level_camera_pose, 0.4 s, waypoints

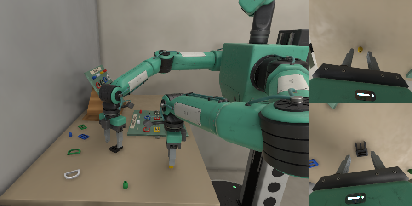R -162 412 686, 0 100 0, 81 0 -59, 60. L 72 412 582, 0 100 0, 1 0 100, 39. Base. Camera 453, 1 33 95, 100 -2 0
R460603421500600500581500441060 L518603395500600500501500600039 B500500500

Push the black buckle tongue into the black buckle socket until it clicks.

R460610420
